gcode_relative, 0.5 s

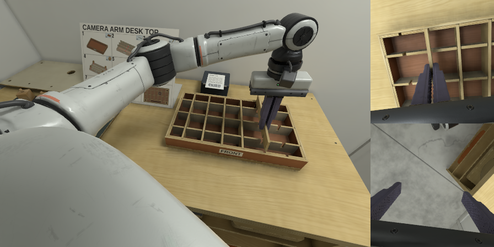R 335 -368 161, 0 0 -100, 53 85 0, 128. L 557 98 89, 0 -11 -99, -49 86 -10, 5. Base. Head 41 46. Camera 131 53 456, 52 46 -72, 66 -75 0

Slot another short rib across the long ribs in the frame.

T2 G91 G1 X-0.5 Y1.0 Z-4.6 A-0.3 B-2.0 C-0.1 S0.0
